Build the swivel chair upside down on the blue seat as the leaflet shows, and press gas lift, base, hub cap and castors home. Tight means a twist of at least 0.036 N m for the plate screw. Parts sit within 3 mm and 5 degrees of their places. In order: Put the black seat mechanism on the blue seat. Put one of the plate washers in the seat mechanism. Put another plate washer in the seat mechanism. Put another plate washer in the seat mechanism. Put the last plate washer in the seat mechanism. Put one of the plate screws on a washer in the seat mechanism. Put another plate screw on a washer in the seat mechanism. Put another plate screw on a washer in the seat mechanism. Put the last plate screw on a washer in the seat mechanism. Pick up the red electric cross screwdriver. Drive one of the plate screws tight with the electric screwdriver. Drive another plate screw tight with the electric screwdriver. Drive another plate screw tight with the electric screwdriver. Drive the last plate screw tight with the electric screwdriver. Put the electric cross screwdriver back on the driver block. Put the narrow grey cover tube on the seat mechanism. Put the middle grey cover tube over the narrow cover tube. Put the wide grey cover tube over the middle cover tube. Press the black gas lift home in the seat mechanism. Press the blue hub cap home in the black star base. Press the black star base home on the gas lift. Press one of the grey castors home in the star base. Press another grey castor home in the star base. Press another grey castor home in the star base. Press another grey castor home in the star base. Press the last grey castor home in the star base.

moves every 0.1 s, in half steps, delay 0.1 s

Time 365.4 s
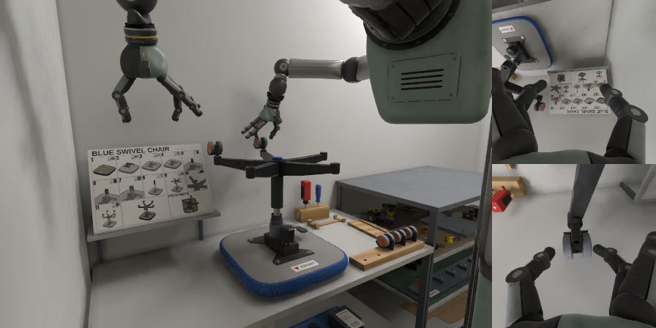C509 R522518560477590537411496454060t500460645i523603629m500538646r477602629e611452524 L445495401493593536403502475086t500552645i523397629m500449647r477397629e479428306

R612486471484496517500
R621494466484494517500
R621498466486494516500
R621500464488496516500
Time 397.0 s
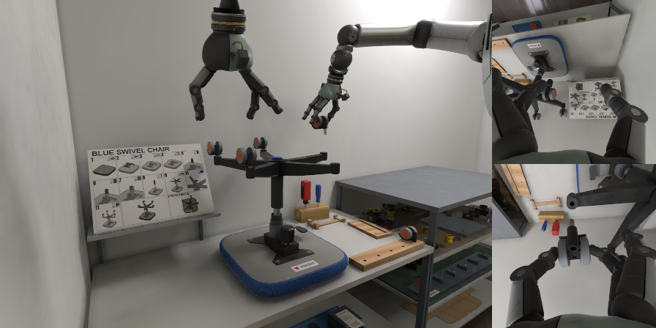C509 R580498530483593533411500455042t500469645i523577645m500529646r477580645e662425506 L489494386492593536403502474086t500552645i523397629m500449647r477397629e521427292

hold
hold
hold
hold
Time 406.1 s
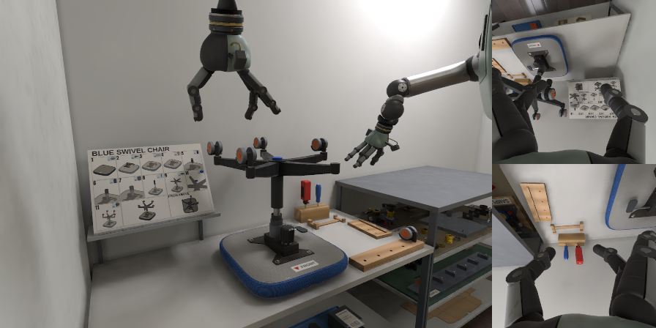C509 R628548526480592534411498454060t500461645i523598633m500538646r477603629e711456499 L488494387492593536403502474086t500552645i523397629m500449647r477397629e521427292

R580586491499500498500e545512467
R578588492e535500474
R578590490e524496481
R577588492500500500500i500504496e510496491
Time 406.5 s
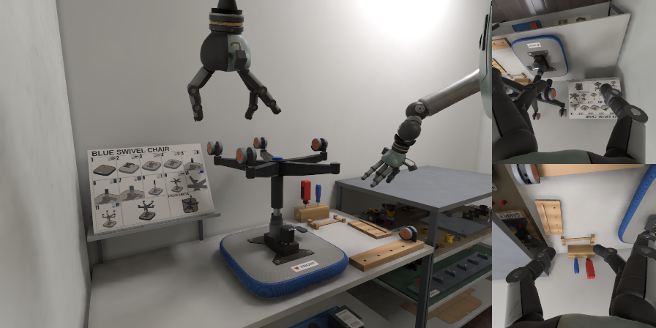C509 R646568525481592534411499454060t500461645i523597634m500538646r477603629e722459491 L488494386492593536403502474086t500552645i523397629m500449647r477397629e521427292

R577588492e495496505
R574590491500500500500e481504515
R572592489e475514521
R572594491499500498500i500504497
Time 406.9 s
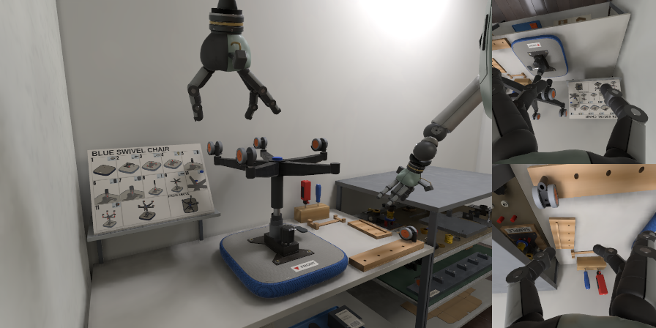C509 R662588524482592534411499454060t500461645i523597634m500538646r477603629e722459492 L488494387492593536403502474086t500552645i523397629m500449647r477397629e521427292

R566588493
R556580494e465540517 L501498498
R544562493i500504496
R533542491
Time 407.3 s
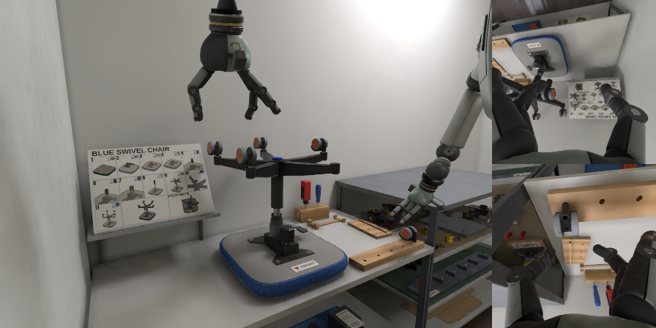C509 R676607523482592534411500454060t500461645i523599632m500538646r477603629e714466497 L487494387492593536403502474086t500552645i523397629m500449647r477397629e521427292

R517520495500500500500i500504497
Ri500502498
Ri500504497
Ri500502498
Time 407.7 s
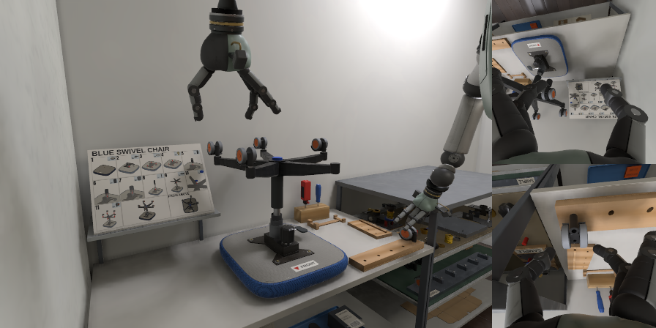C509 R679611522482593534411500454060t500461645i523601631m500538646r477603629e712470497 L488494387492593536403502474086t500552645i523397629m500449647r477397629e521427292

Ri500501499
hold
Ri500502498
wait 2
R498506499
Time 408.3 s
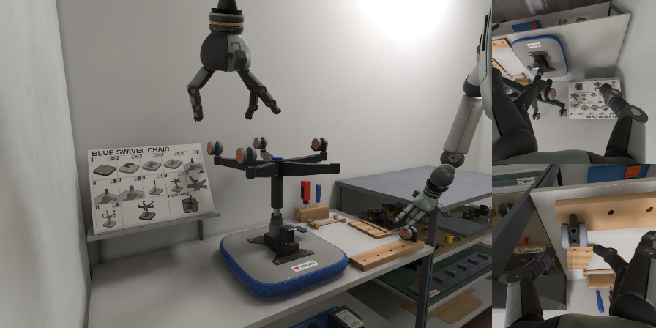C509 R679611522483593534411500454060t500461645i523601631m500538646r477603629e712470497 L488494387492593536403502474086t500552645i523397629m500449647r477397629e521427292

R495514497
R495522497
R498526501500502500500e486526502
R499528498e487528499
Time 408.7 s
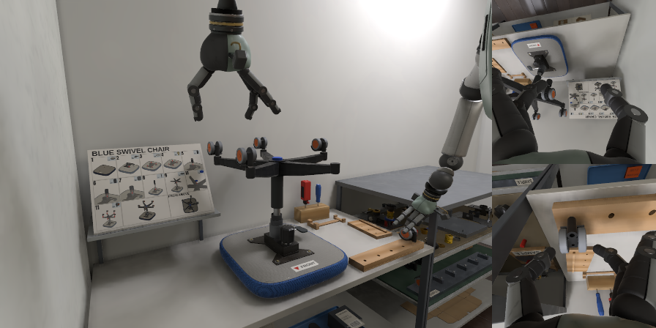C509 R678615522483593533411500454060t500461645i523601631m500538646r477603629e709473498 L488494387492593536403502474086t500552645i523397629m500449647r477397629e521427292

R503526497
R502520499
R502514499
hold
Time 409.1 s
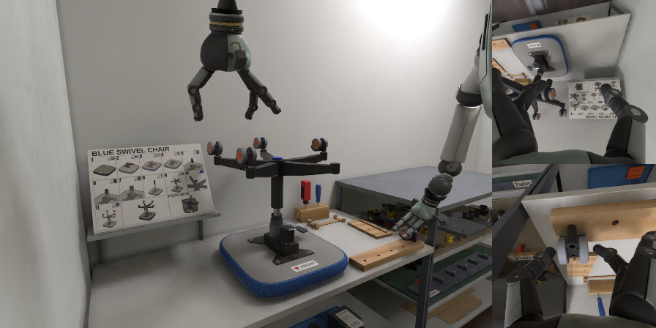C509 R678620522483593533411500455060t500461645i523601631m500538646r477603629e707478498 L488494387492593536403502474086t500552645i523397629m500449647r477397629e521427292

R499500498
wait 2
Rt500502500i500502498m500498500
Rt500505500m500495500
Rt500509500m500492500
Rt500511500m500489500
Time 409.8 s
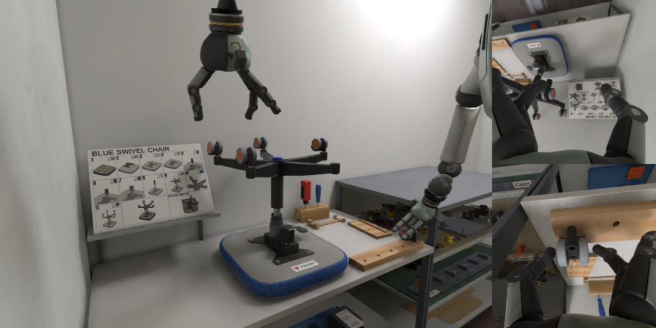C509 R678621522483593533411500455057t500462645i523600631m500537646r477603629e706479498 L488494387492593536403502474086t500552645i523397629m500449647r477397629e521427292

Rt500504499i500502498m500494499r500499501
Rt500513496i500500499m500480494r500496504
Rt500524492i500497502m500464486r500494505
Rt500531488i500495504m500457480r500494505
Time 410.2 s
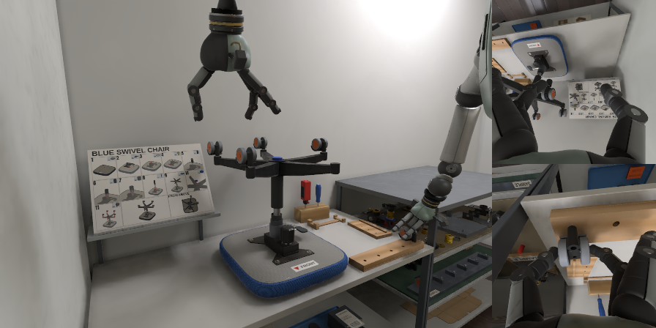C509 R678621522483593533411500455044t500468645i523599632m500530646r477602630e706479498 L488494387492593536403502474086t500552645i523397629m500449647r477397629e521427292

Rt500530489i500495504r500494505
Rt500531488i500497502m500457480r500494505
Rt500530489i500498502r500493505
Ri500498501
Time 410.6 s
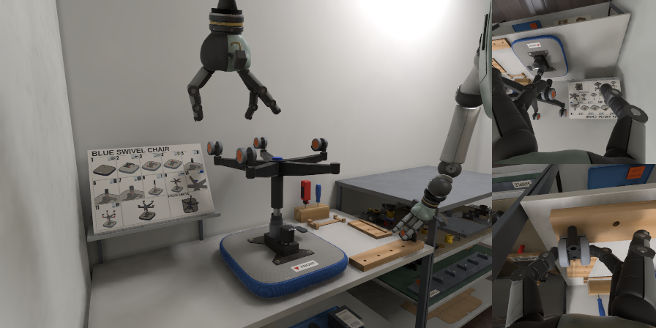C509 R678621522483593533411500455042t500469644i523591638m500529646r477595636e706479498 L488494387492593536403502474086t500552645i523397629m500449647r477397629e521427292

hold
Ri500499501m500458481r500496502
R501494498t500529489r500495503
R501488498
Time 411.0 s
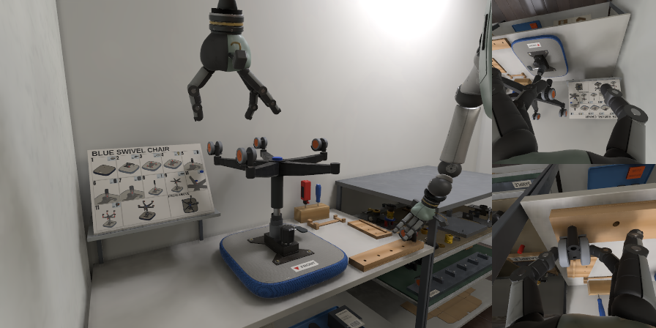C509 R678621522483593533411500455042t500469644i523586642m500529646r477588640e706479498 L488494387492593536403502474086t500552645i523397629m500449647r477397629e521427292

R499478498r500495503
R493468498
R480456493498500499500
R462446487496500499500
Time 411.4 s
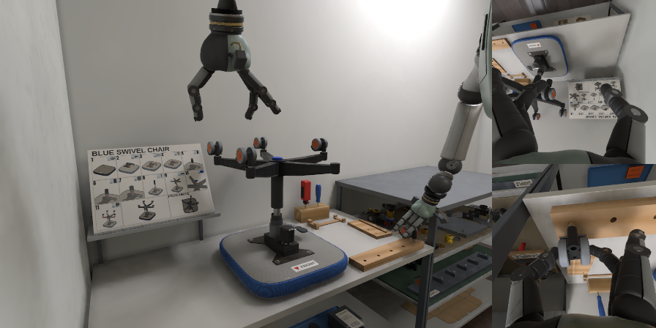C509 R678617522483593534411500455042t500469644i523588641m500529646r477583643e709475498 L488494387492593536403502474086t500552645i523397629m500449647r477397629e521427292

R439436481494500500500
R421426475491500498500
R414420471491500498500
R414418471493498498500
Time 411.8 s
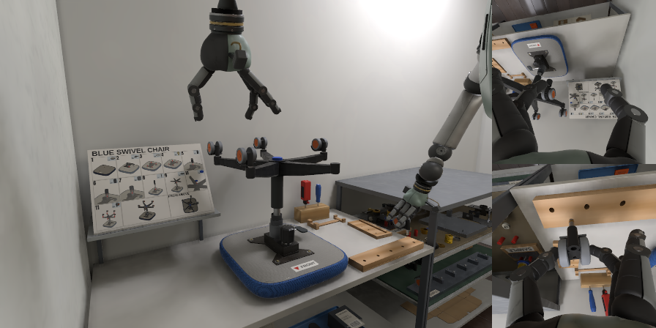C509 R665603518484594529411499455042t500469644i523588641m500529646r477582644e713467497 L488494387492593536403502474086t500552645i523397629m500449647r477397629e521427292

R414414471494498500500
R416414470494500500500
R420414471
R420410471496500499500
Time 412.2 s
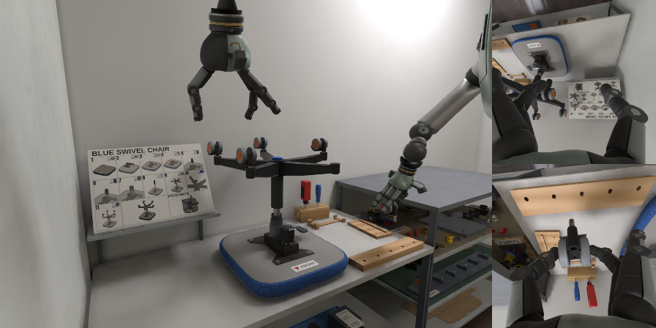C509 R646585511484596524411497454042t500469644i523588641m500529646r477582644e713463498 L488494387492593536403502474086t500552645i523397629m500449647r477397629e521427292

R422410471
R422408469
R423408468e434500534
R425408468
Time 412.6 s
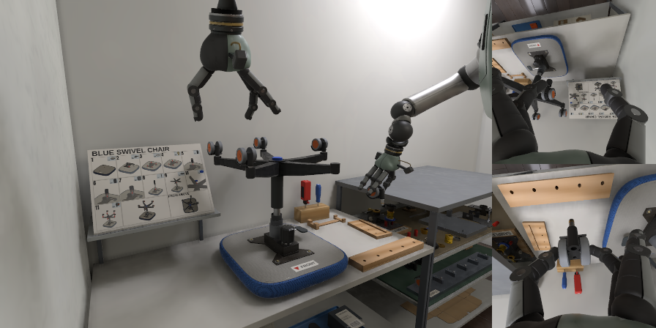C509 R628565505484596522411496454042t500470644i523588641m500529646r477582644e706463502 L488494387492593536403502474086t500552645i523397629m500449647r477397629e521427292

R427406467500500500500
R426406463e405476533
R428408461502500501500e392444528
R427408459e388416521 Le499500502
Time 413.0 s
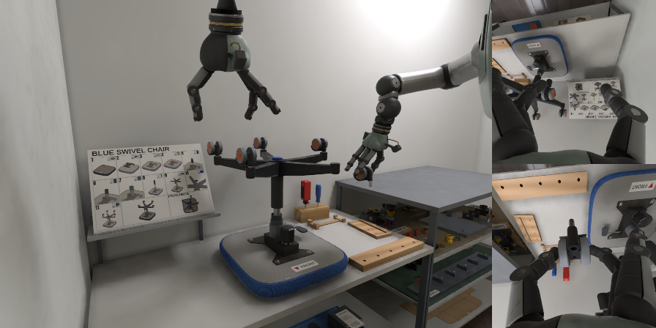C509 R612545498484596522411496454042t500470644i523588641m500529646r477582644e689460509 L487494387492593536403502474086t500552645i523397629m500449647r477397629e521427292

R426410455504500501500e387398509
R425410451505500503500e386384491
R426416447505502503500e389372471
R425426441507502502500e385368449
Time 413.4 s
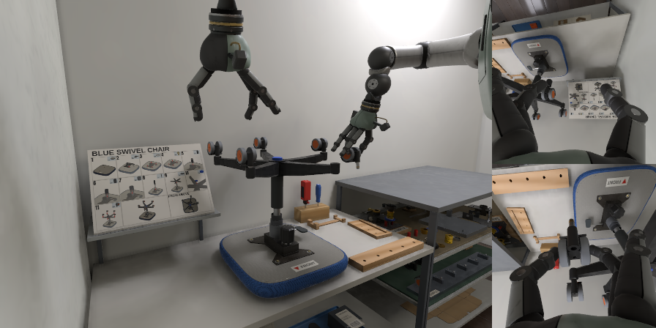C509 R595525488482595525411496454042t500470644i523588641m500529646r477582644e664439510 L487494387492593536403502474086t500552645i523397629m500449647r477397629e521427292

R422440432507500504500e383370425
R424456425507500504500e387386410
R431474425507500504500e393426414
R443492432507500502500e404470432
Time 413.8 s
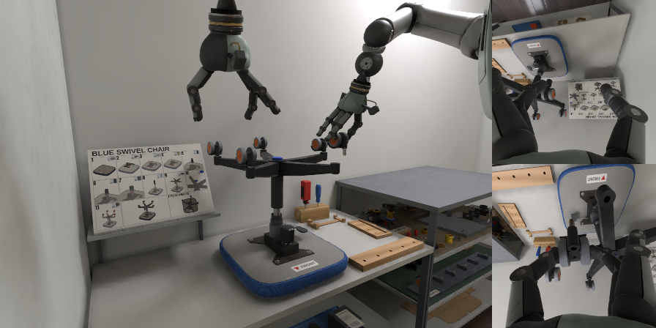C509 R578512474480593531411496455042t500470644i523588641m500529646r477582644e640411495 L487494386492593536403502474086t500552645i523397629m500449647r477397629e521427292

R463504452505500503500e431496456
R480506470
R493502487501498502500
hold
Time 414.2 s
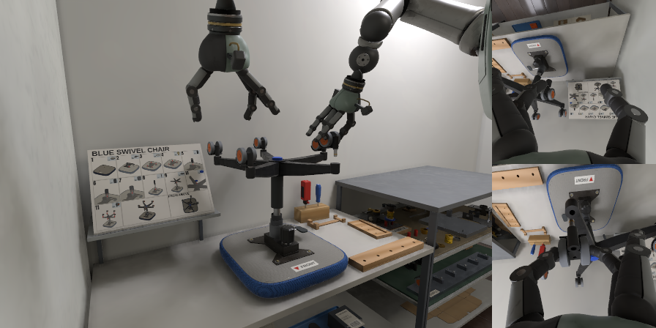C509 R568512462479591535411497455042t500470644i523588641m500529646r477582644e624407484 L487495386492593536403502474086t500552645i523397629m500449647r477397629e521427292

R504498499
hold
hold
hold
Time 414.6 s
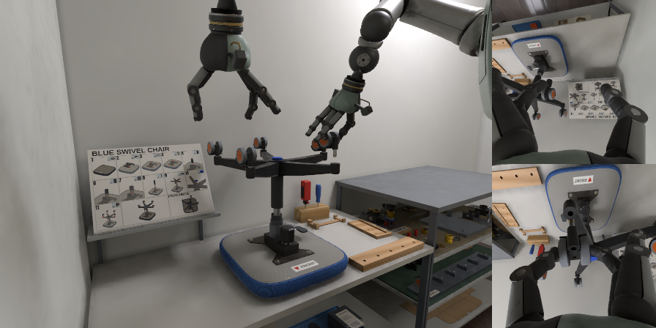C509 R568512462479591535411497454042t500470644i523588641m500529646r477582644e623407483 L487494386492593536403502474086t500552645i523397629m500449647r477397629e521428292

R505500503
hold
hold
hold
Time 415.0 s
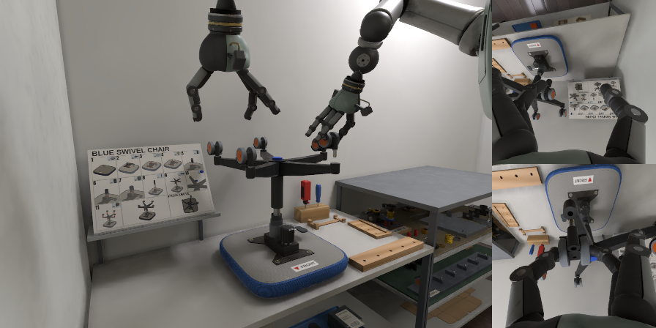C509 R568512462479591535411497454042t500470644i523588641m500529646r477582644e624407483 L487495386492593536403502474086t500552645i523397629m500449647r477397629e521428292

hold
R504502499
R504506499502500501500
R506512498
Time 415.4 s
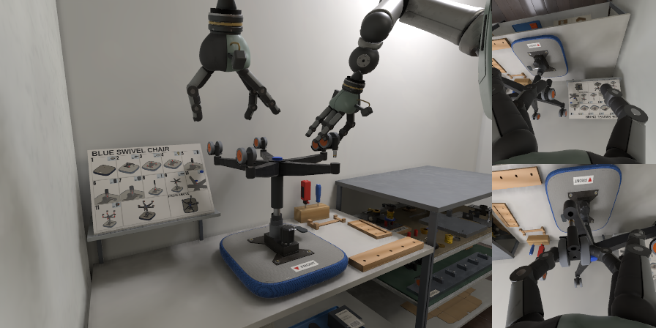C509 R568513462479591535411497454042t500470644i523588641m500529646r477582644e623407483 L487494386492593536403502474086t500552645i523397629m500449647r477397629e521428292

R507514496501502502500
R505512497501502502500
R504508499
R504506499
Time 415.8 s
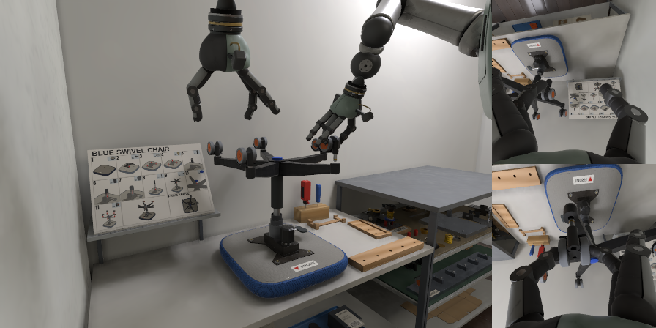C509 R569516462478591536411496455042t500470644i523588641m500529646r477582644e621409483 L487495386492593536403502474086t500552645i523397629m500449647r477397629e521428292

R504506499
R504508501
R504510501
R504508499
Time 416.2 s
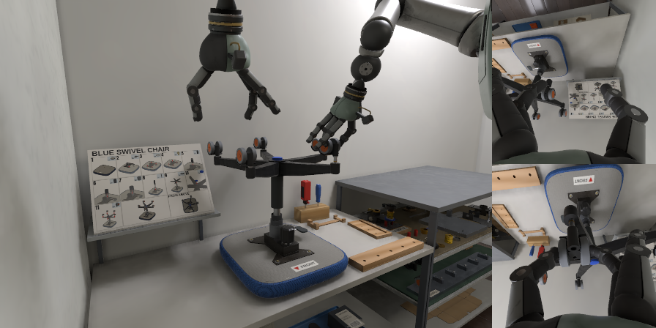C509 R569518462478591536411496455042t500470644i523588641m500529646r477582644e620410483 L487494386492593536403502474086t500552645i523397629m500449647r477397629e521428292

R504506499
hold
hold
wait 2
R502506501
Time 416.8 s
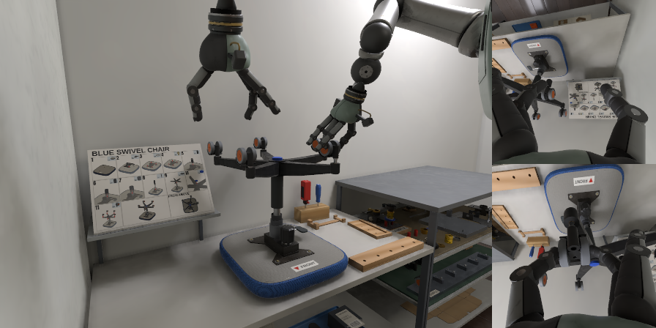C509 R569519461478591536411496455042t500470644i523588641m500529646r477582644e619411483 L487494386492593536403502474086t500552645i523397629m500449647r477397629e521428292

R502512499
R504518499
R504522499
R504522499
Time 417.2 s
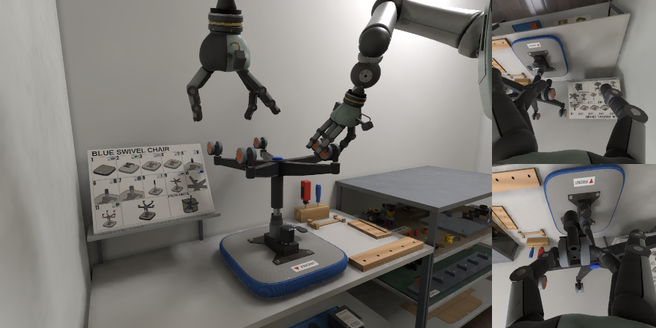C509 R569522461478591536411496455042t500470644i523588641m500529646r477582644e618413483 L487494386492593536403502474086t500552645i523397629m500449647r477397629e521428292

R504524499e487512497
R504526499
R502528499
R502530499t500530489m500456480
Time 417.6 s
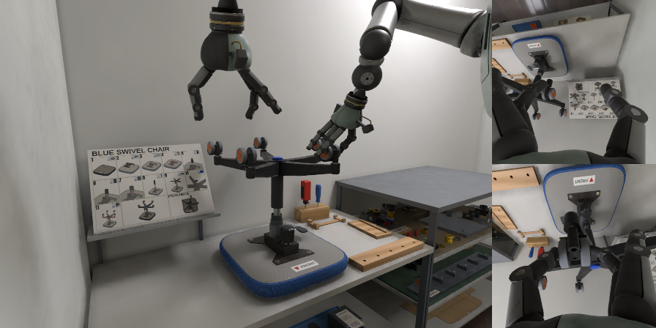C509 R569523461477590537411496455042t500470644i523588641m500529645r477582644e616413483 L488494386492593536403502474086t500552645i523397629m500449647r477397629e521427292

hold
hold
hold
R502522501
R502518501
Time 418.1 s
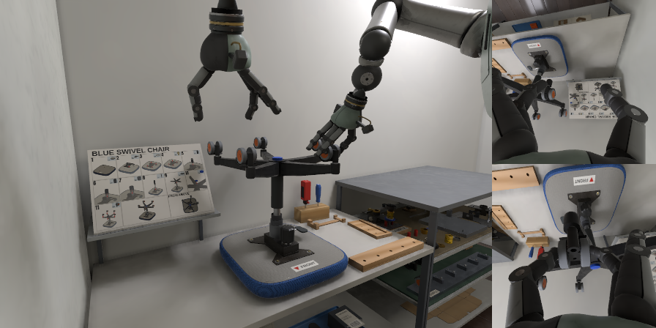C509 R569523461477590537411496455042t500470643i523588641m500529645r477582644e616413483 L488494386492593536403502474086t500552645i523397629m500449647r477397629e521427292

R502510499
R504500499
R504496499
R504492499
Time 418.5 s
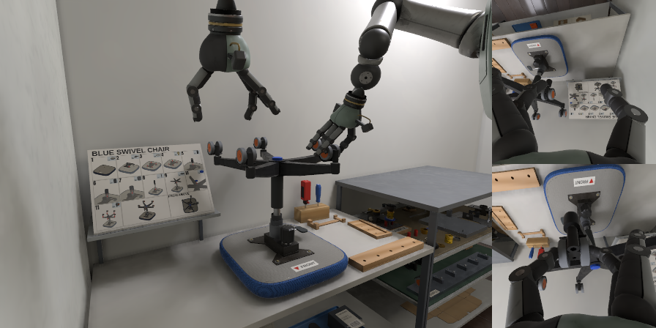C509 R569523461478591536411496455042t500469644i523588641m500529645r477582644e617413483 L487495386492593536403502474086t500552645i523397629m500449647r477397629e521427292

hold
hold
hold
hold
Rt500524493i500501499m500466487
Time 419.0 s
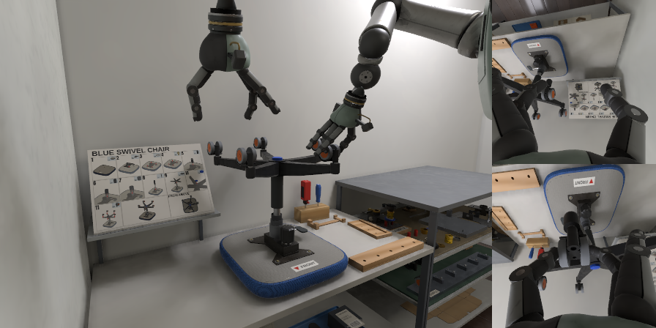C509 R569522461478591536411496455042t500469644i523588641m500529646r477582644e617413483 L487494386492593536403502474086t500552645i523397629m500449647r477397629e521428292

Rt500508498i500501500m500487497
Rt500499500m500500501
Ri500501499m500501500
hold
Rt500500499m500500499
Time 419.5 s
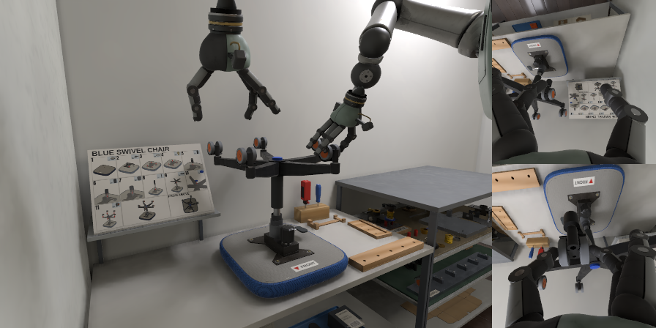C509 R569522461478591536411496455047t500467644i523587641m500531647r477582644e617412483 L487494386492593536403502474086t500552645i523397629m500449647r477397629e521427292

Rt500498500m500502500
Rt500493500i500504498m500507500r500507496
Rt500488500i500510493m500510500r500511493
Rt500487500i500511492m500512500r500515490
Rt500491500r500513490
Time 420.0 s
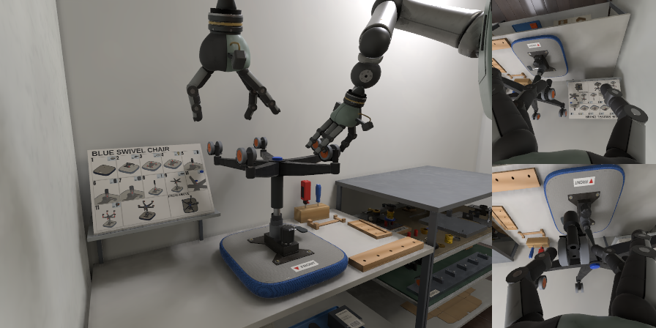C509 R569522461478591536411496455058t500462644i523591638m500537646r477587641e617412483 L487494386492593536403502474086t500552645i523397629m500449647r477397629e521427292

Ri500506495r500509493
Ri500504496
Ri500503497r500504496
Rt500500501i500503497r500504496
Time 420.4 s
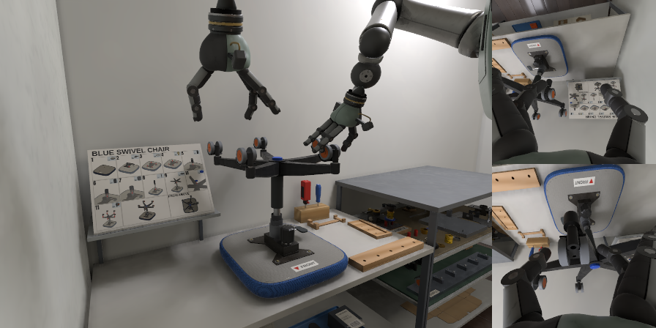C509 R569522461478591536411496455074t500453644i523600631m500545646r477599633e617412483 L487494386492593536403502474086t500552645i523397629m500449647r477397629e521427292

R502494501
R502488501r500502498
R504478499
R504468499i500504496
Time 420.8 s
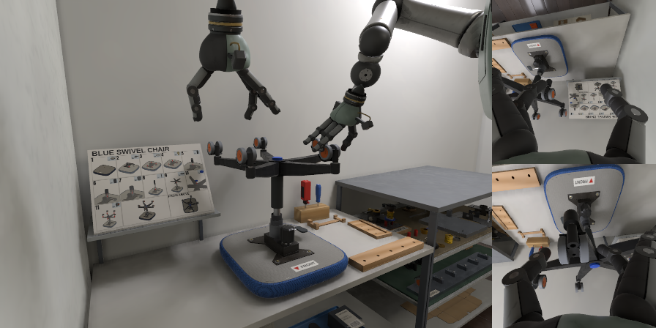C509 R569521461478591536411496455074t500453645i523600632m500545646r477599633e618412483 L487494386492593536403502474086t500552645i523397629m500449647r477397629e521427292

R505458497e518472491
R508450492r500505495e523454477
R510442485e527442468
R513438480e528450472
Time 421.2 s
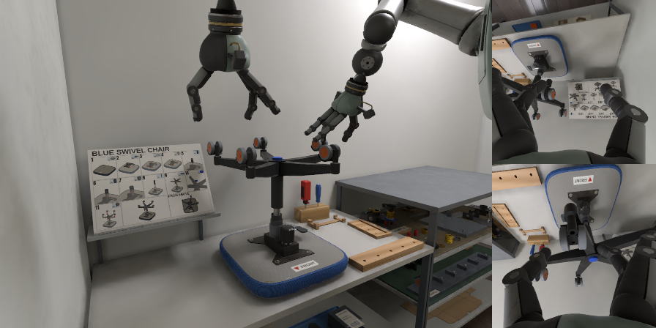C509 R569512460478591536411496455074t500453645i523600631m500545646r477597634e623405481 L487495386492593536403502474086t500552645i523397629m500449647r477397629e521428292

R515444478e526464481
R514450482
R511464487
R506478492
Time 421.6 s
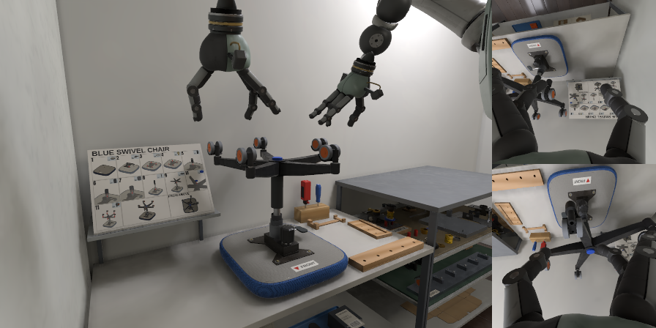C509 R572500456478591536411496455074t500453645i523600631m500545646r477598633e629395476 L487494386492593536403502474086t500552645i523397629m500449647r477397629e521428292

R505490497
hold
hold
hold
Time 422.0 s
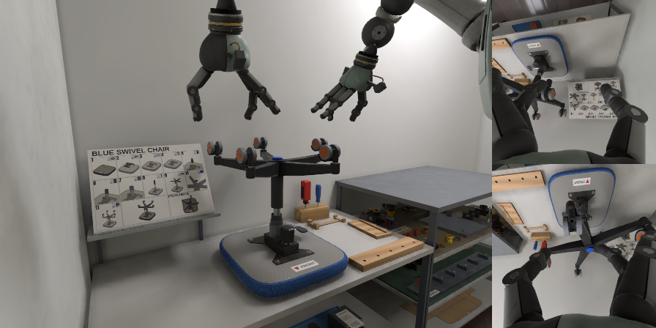C509 R572497455478591536411496455074t500453645i523600631m500545646r477598633e630394475 L487495386492593536403502474086t500552645i523397629m500449647r477397629e521427292

hold
hold
hold
hold
